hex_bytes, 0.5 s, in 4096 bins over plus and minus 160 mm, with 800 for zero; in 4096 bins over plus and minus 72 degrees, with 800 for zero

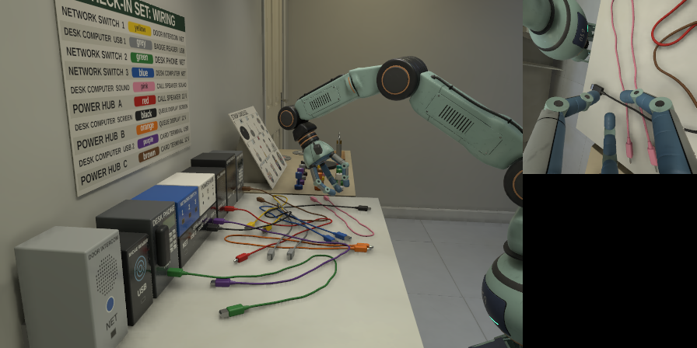R 221 314 1194, 50 79 -35, -69 61 40, 35, tips 0 -25 147, 22 13 146, -22 12 146. Base. Camera 381, 0 22 98, 100 1 0

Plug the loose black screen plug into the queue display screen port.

7367178F2909723747C19800800800800800800800800800800800800
